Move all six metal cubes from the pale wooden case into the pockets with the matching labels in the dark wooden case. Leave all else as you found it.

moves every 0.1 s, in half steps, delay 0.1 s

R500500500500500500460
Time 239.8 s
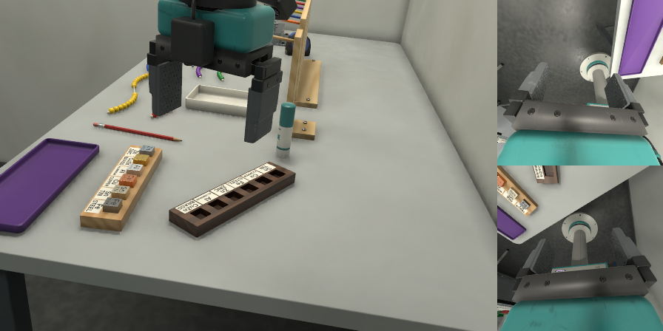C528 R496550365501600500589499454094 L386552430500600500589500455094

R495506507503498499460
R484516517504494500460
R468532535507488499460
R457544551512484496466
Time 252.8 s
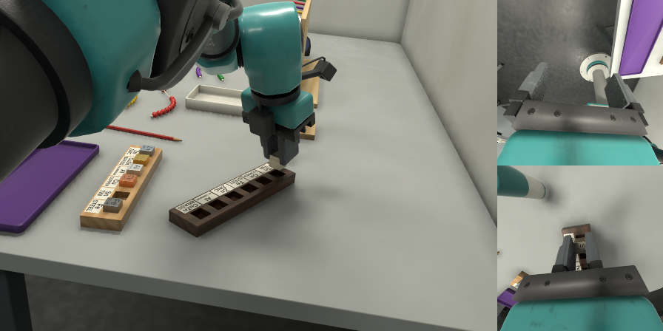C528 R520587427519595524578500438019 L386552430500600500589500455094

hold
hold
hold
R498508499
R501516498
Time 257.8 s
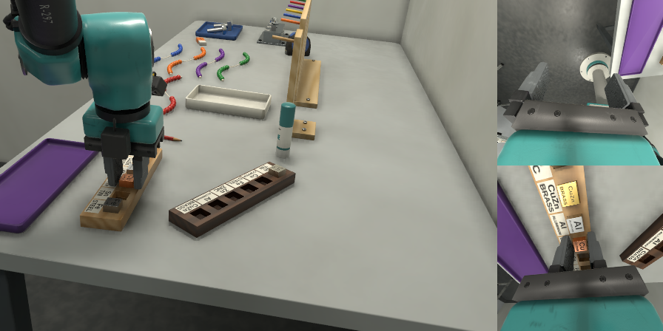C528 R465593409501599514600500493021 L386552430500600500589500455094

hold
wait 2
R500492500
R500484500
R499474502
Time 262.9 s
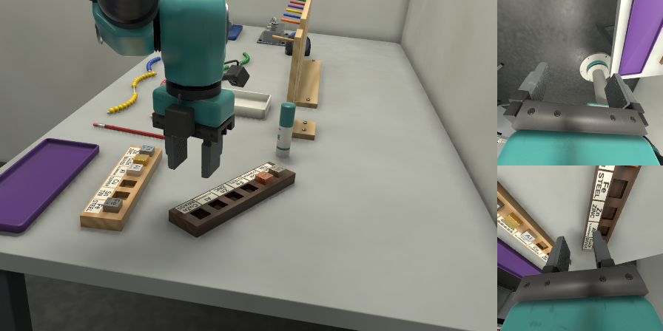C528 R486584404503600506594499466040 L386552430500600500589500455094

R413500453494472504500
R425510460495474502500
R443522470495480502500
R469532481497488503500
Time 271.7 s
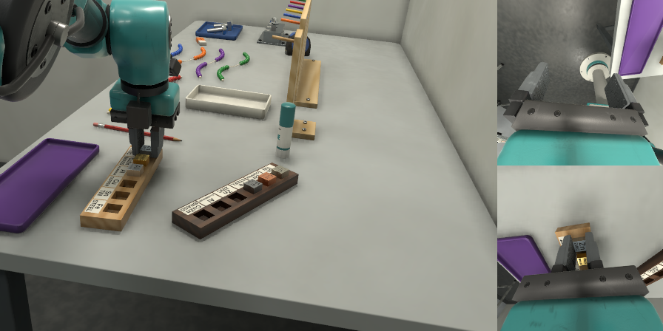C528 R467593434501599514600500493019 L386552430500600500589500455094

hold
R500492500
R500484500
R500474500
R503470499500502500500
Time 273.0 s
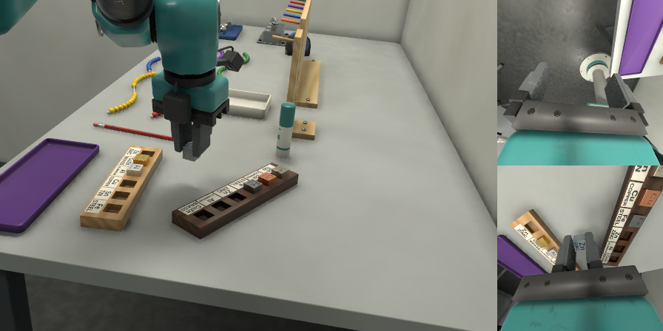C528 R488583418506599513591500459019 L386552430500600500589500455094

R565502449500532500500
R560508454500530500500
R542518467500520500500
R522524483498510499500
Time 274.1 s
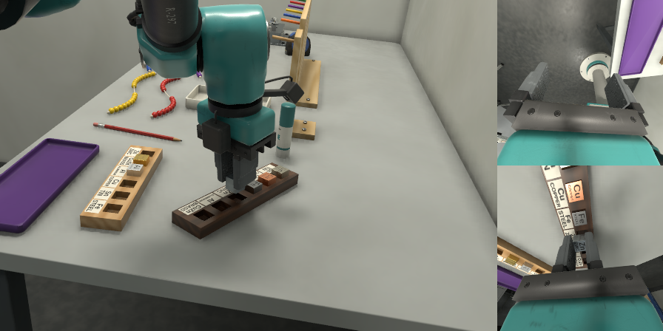C528 R504588406509599511578500437019 L386552430500600500589500455094

hold
hold
hold
hold
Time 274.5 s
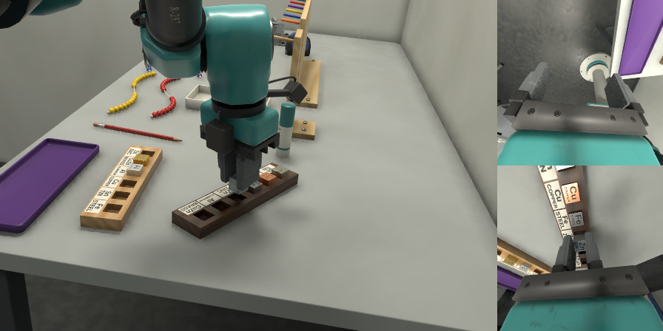C528 R505587405509599511578500437019 L386552430500600500589500455094

hold
R500508500
R500518500
R500520500
R500516500502500501500
R500514500
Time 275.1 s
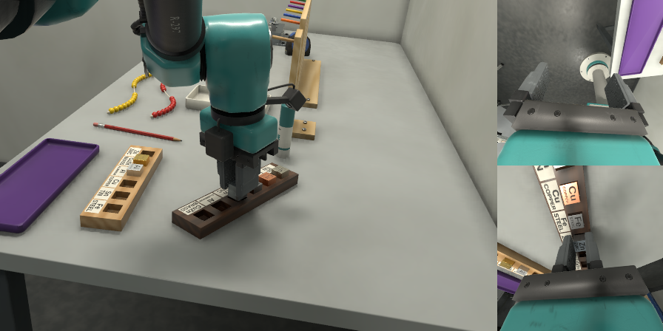C528 R505590405509599510578499437019 L386552430500600500589500455094

R500514500
hold
R500502500
hold
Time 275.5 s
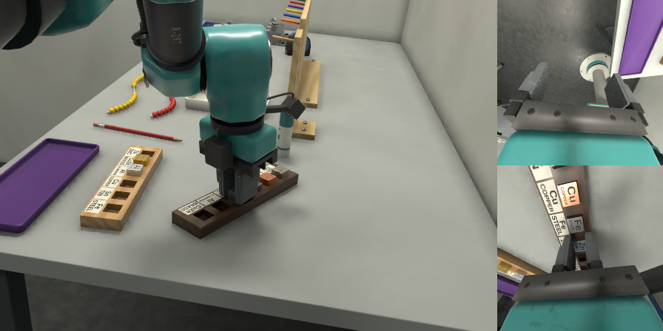C528 R505593405509599511578500437019 L386552430500600500589500455094

hold
R500500500500500500510
hold
hold
hold
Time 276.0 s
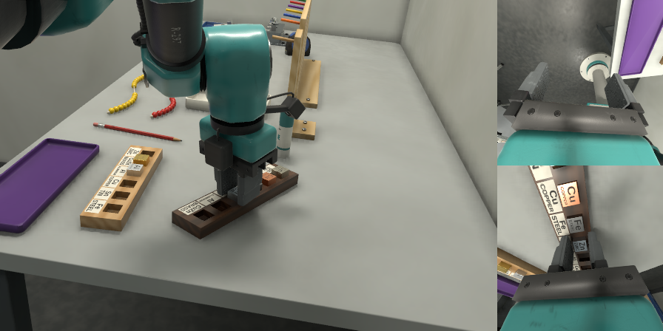C528 R505593405509599511578500437029 L386552430500600500589500455094

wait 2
R500484500500500500511
R497468501500498500500
R480456507497490501500
R458456513495482502500
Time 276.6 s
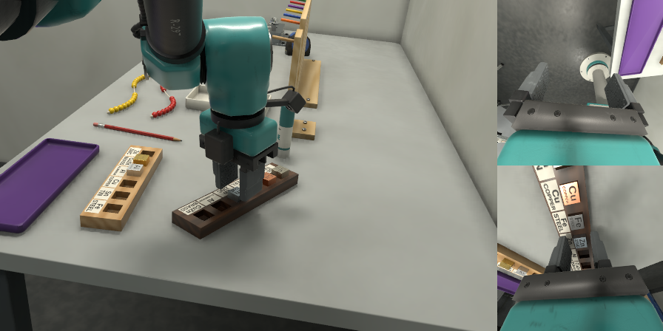C528 R504590405509599511578500438038 L386552430500600500589500455094

R436472519495474502500
R424492522493466501500
R418502525492464503500
R418500525492464503500
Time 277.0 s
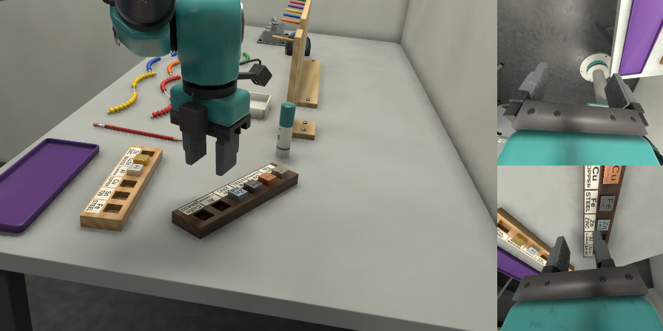C528 R492584409506599508589499454040 L386552430500600500589500455094

R419500523492464503500
R419502523492464503500
R430510523492468503500
R442520519494474504500
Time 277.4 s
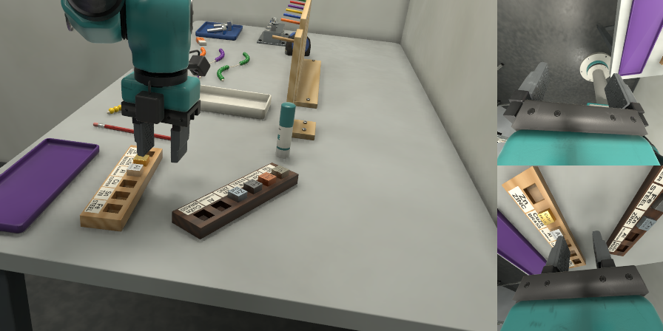C528 R474584414502600503598499479040 L386552430500600500589500455094

R463530511497484503500
R483534504
R495524502500498500500
hold
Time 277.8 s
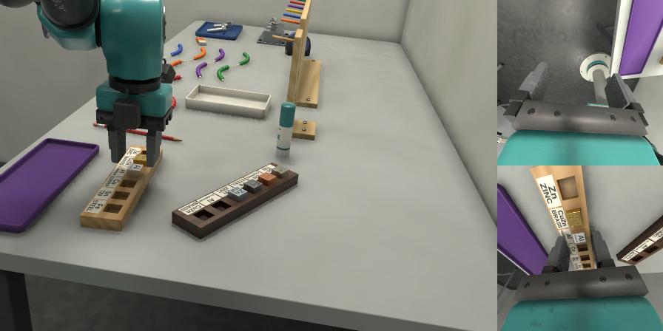C528 R465590417500600500600500492040 L386552430500600500589500455094

hold
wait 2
R501508498500500500489
R501514498
R500516500
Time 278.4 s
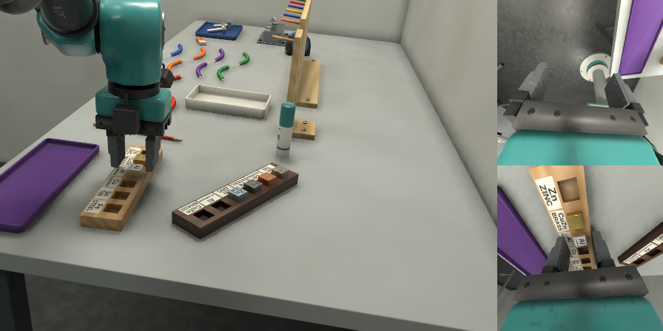C528 R465591417500600500600500493037 L386552430500600500589500455094

R500512500
R500508500
hold
R500500500500500500471
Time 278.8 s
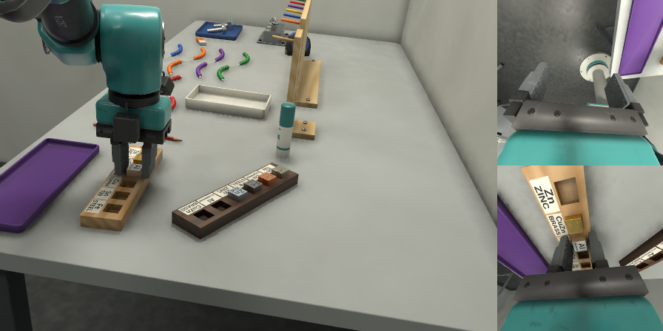C528 R465594417500600500600500493029 L386552430500600500589500455094

hold
R500500500
hold
hold
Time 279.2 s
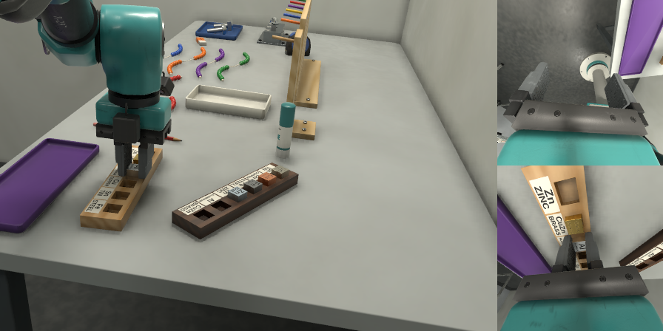C528 R465594417500600500600500493019 L386552430500600500589500455094

hold
R500492500
R500484500
R500476500
R503470499500502500500
R516462492500510500500
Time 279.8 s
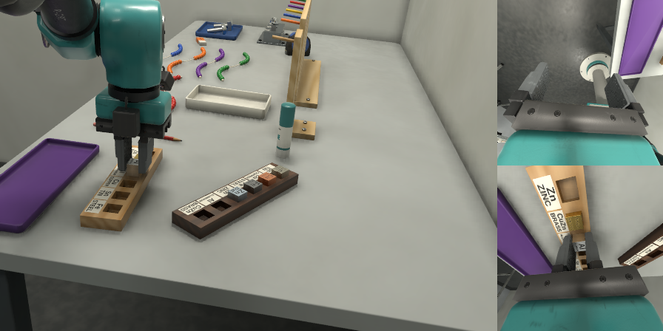C528 R465591416500600500600500493019 L386552430500600500589500455094

R534462481500518500500
R551476471500526500500
R562492465498530499500
R567500463498534499500
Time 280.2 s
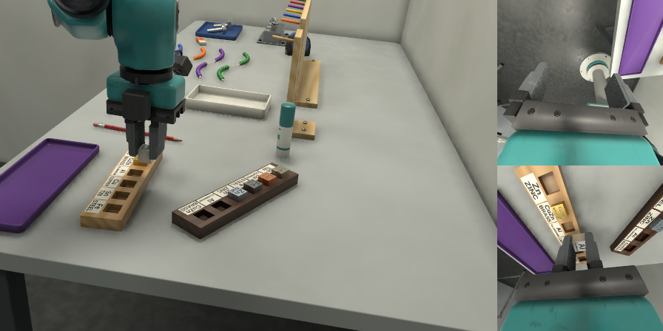C528 R472584413500600501598500480019 L386552430500600500589500455094

R565500462500534500500
R567500463500534500500
R565500462500534500500
R560504464500532500500
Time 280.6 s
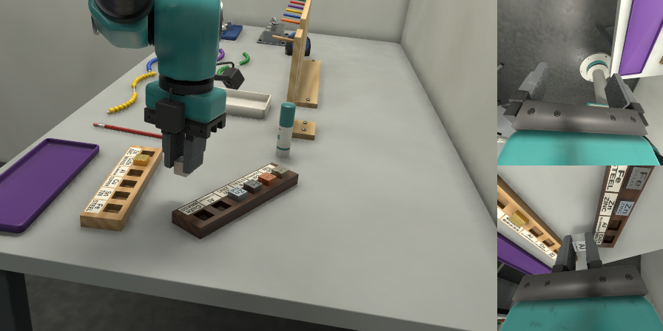C528 R487584405500600500590500456019 L386552430500600500589500455094

R553508470500528500500
R538520481498520499500
R520524489500510500500
R507518494500504500500
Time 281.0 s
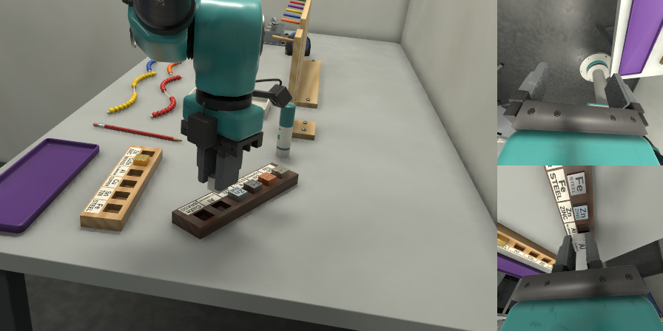C528 R498586399500600500579500439019 L386552430500600500589500455094

hold
hold
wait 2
R499508502
R501516503
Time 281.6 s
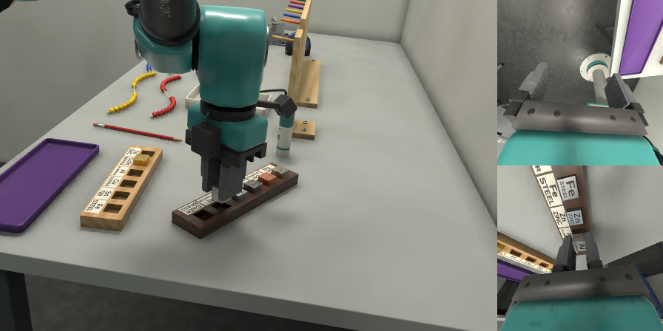C528 R499588398500600500578500437019 L386552430500600500589500455094

R502520501
R500518500
R498516499
R500514500
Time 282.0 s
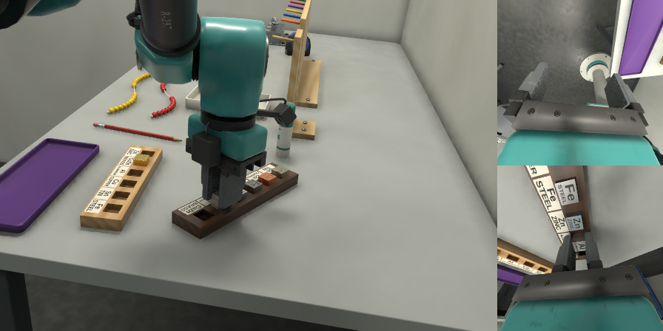C528 R499592398500600500578500437019 L386552430500600500589500455094

R500508500
hold
hold
R500500500500500500510
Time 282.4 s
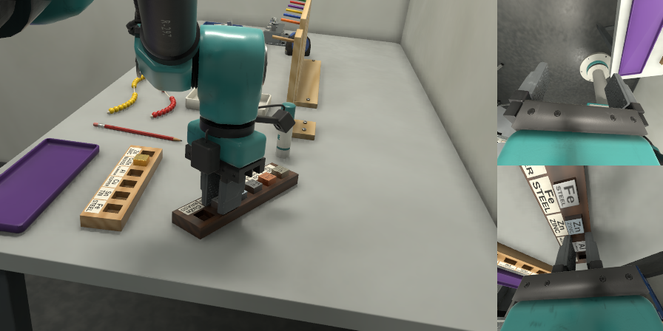C528 R499594398500600500578500437019 L386552430500600500589500455094

hold
hold
hold
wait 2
R500484500500500500511
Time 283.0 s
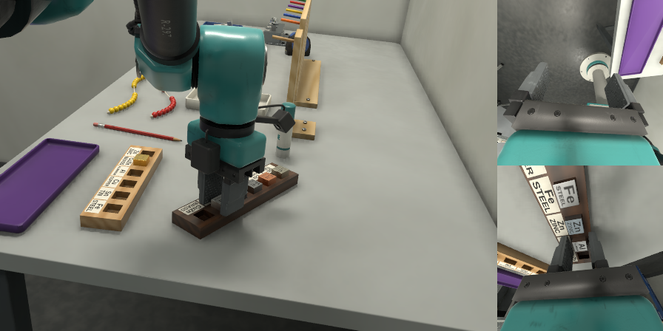C528 R499594398500600500578500437029 L386552430500600500589500455094

R497466501500498500500
R483454515500492500500
R466456529500482500500
R450472542500472500500
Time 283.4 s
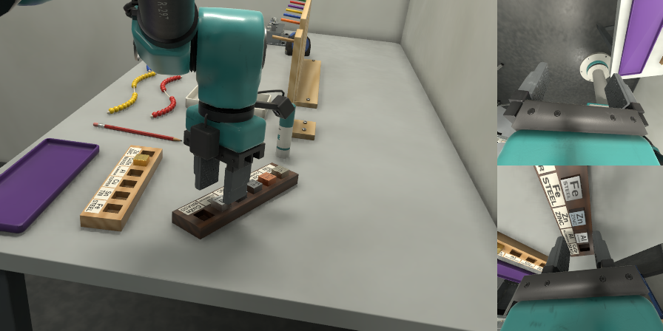C528 R497587399500600500580500439040 L386552430500600500589500455094

R437490554500466500500
R431500558500464500500
R431500556500464500500
R431502558500464500500
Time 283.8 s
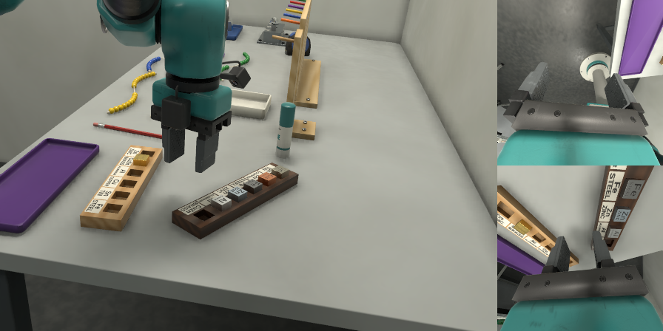C528 R485584410500600500592500460040 L386552430500600500589500455094

R431504558500464500500
R441512549502468501500
R451520540502474501500
R470530526500484500500
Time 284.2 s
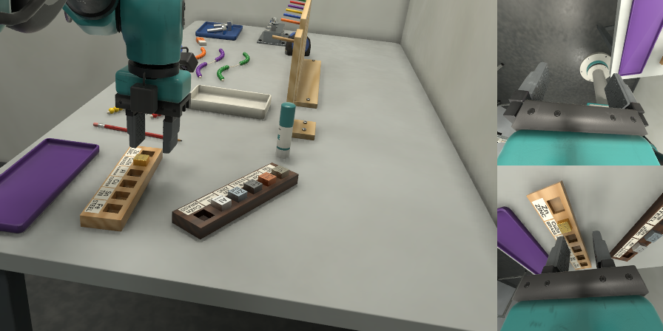C528 R470585422500600500599500485040 L386552430500600500589500455094

R486534512500492500500
R497522503
hold
R500500500
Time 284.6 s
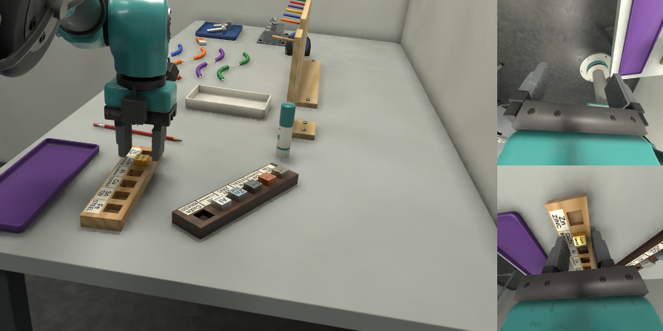C528 R466590425500600500600500493040 L386552430500600500589500455094

hold
hold
R500506500500500500489
R502514501
R502516501
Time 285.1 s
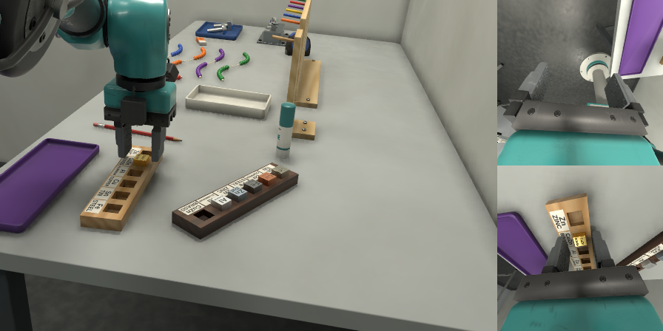C528 R466591425500600500600500493037 L386552430500600500589500455094

R500512500
R500506500
hold
R500500500500500500471
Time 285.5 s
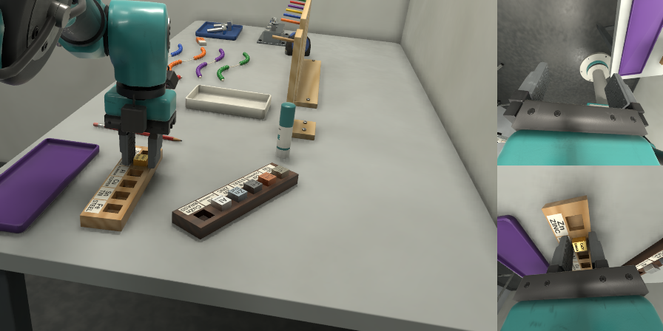C528 R466594425500600500600500493029 L386552430500600500589500455094

hold
hold
hold
hold
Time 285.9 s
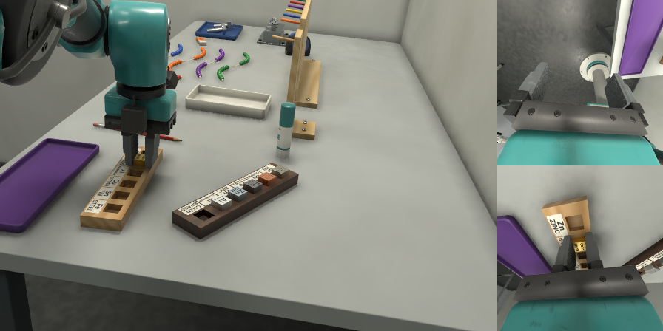C528 R466594425500600500600500493019 L386552430500600500589500455094

hold
R500492500
R500484500
R500474500
R503468499500502500500
R513464484500510500500
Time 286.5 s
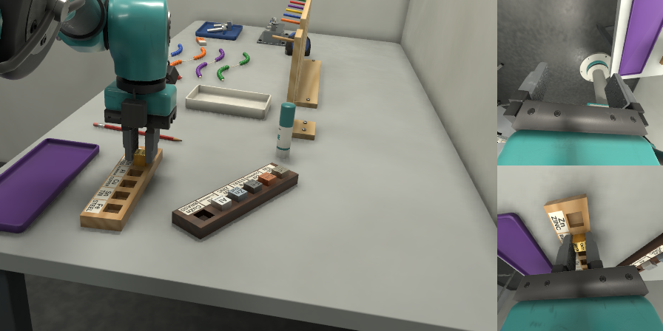C528 R466591425500600500600500493019 L386552430500600500589500455094

R528466464500518500500
R544474447500526500500
R552490437498532499500
R554500432498534499500
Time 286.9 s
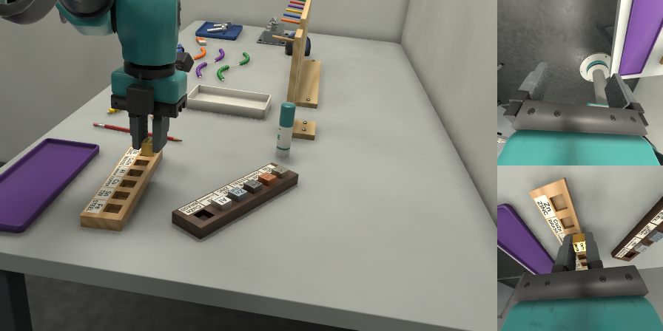C528 R472584418500600501598500481019 L386552430500600500589500455094

R554500432500534500500
R555498434499534502500
R554498433499534502500
R550504436500532500500
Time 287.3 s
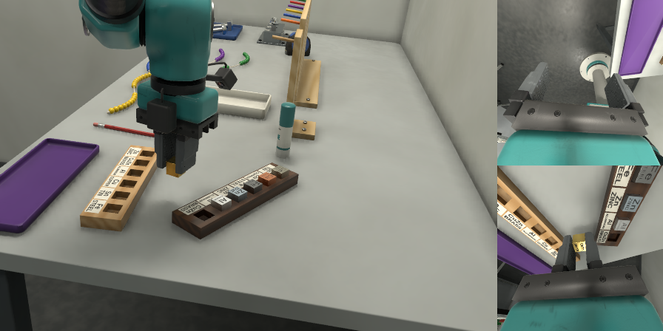C528 R484584404500600500590500456019 L386552430500600500589500455094

R542508446498528499500
R531518463498520499500
R517524481500510500500
R507518494500504500500
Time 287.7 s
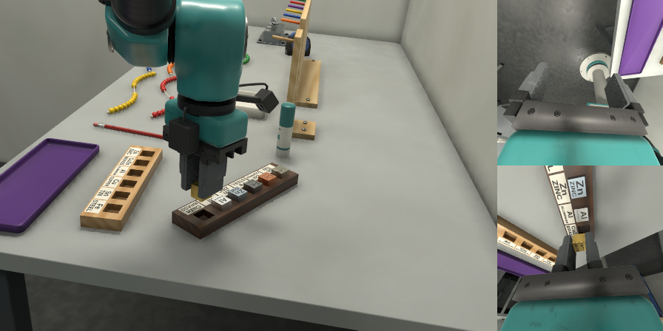C528 R493586392500600500579500439019 L386552430500600500589500455094

R501506498
hold
hold
hold
R500508500
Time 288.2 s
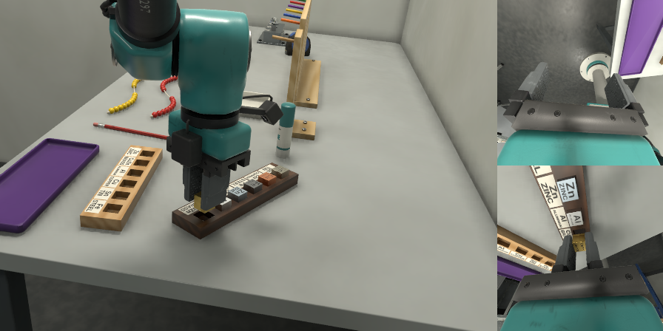C528 R494588391500600500578500437019 L386552430500600500589500455094

R498516499
R498518499
R500516500
R500514500
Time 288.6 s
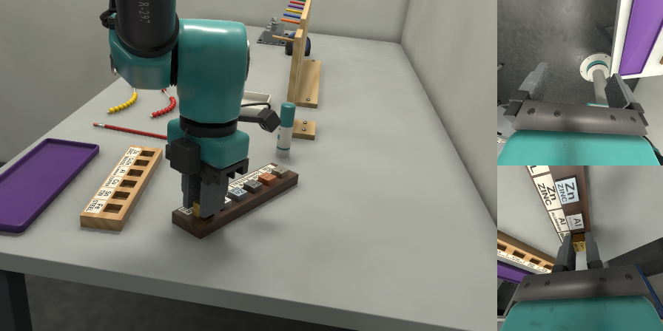C528 R494591391500600500578500437019 L386552430500600500589500455094

R500516500
hold
hold
hold
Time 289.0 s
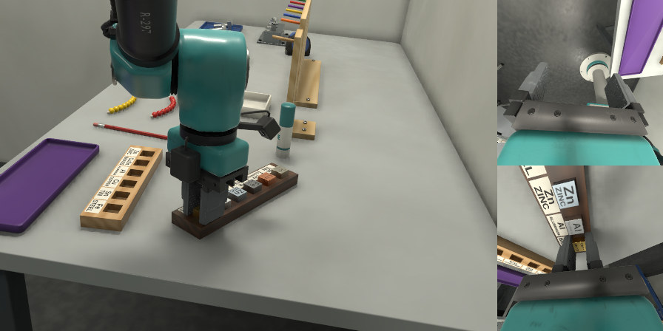C528 R494594391500600500578500437019 L386552430500600500589500455094

R500500500500500500510
hold
hold
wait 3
R500484500500500500511
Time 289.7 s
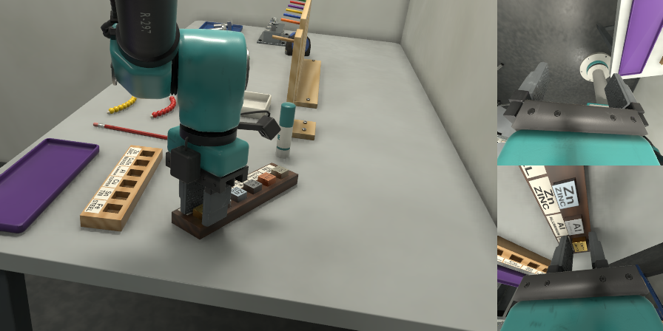C528 R494594391500600500578500437029 L386552430500600500589500455094

R500466500
R500444496
R502432486
R503428467
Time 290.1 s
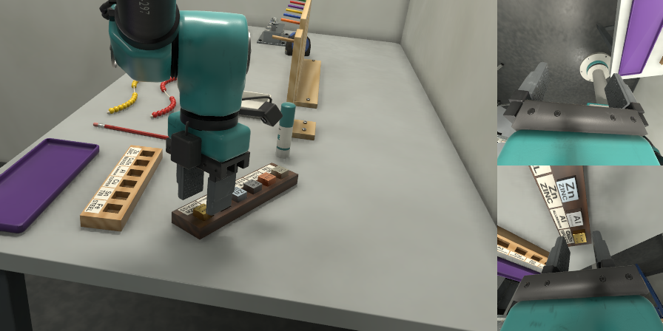C528 R494587391500600500578500437040 L386552430500600500589500455094

R506432448
R506440433
R508450430
R507462442
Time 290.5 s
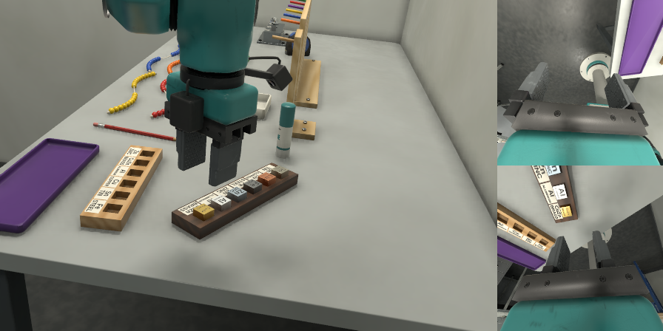C528 R495572381500600500578500437040 L386552430500600500589500455094

R503476462
R501490481
R500496494
hold
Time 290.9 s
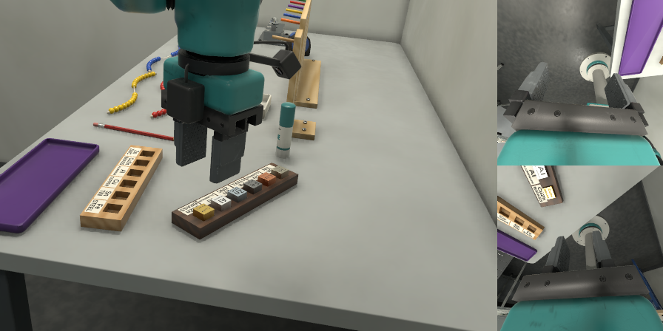C528 R495566372500600500578500437040 L386552430500600500589500455094

hold
hold
hold
hold
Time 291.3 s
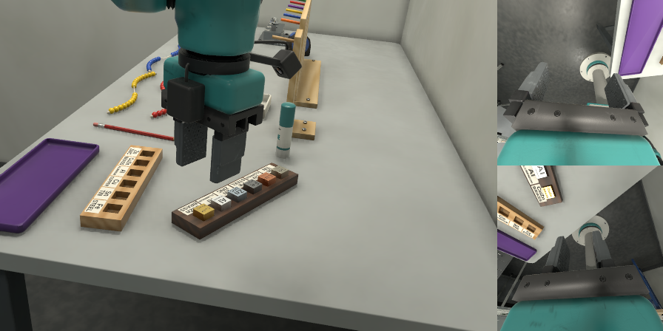C528 R495566371500600500578500437040 L386552430500600500589500455094

hold
hold
hold
hold
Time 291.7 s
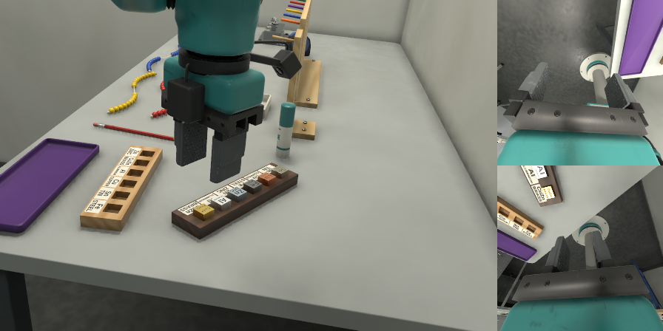C528 R495566371500600500578500437040 L386552430500600500589500455094

done
